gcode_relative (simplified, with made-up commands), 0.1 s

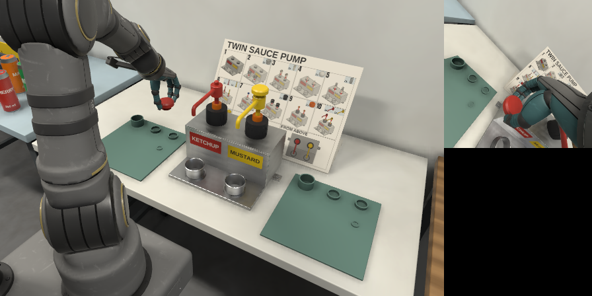R 463 172 188, 0 0 -100, 100 -3 0, 36, tips 12 14 104, 20 63 105, 5 63 105. Base. Camera -136 -322 616, 70 38 -60, 49 -87 2

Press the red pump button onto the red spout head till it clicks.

G91 G1 X9.9 Y-13.9 Z13.6 A-0.4 B0.1 C1.6 S21.4
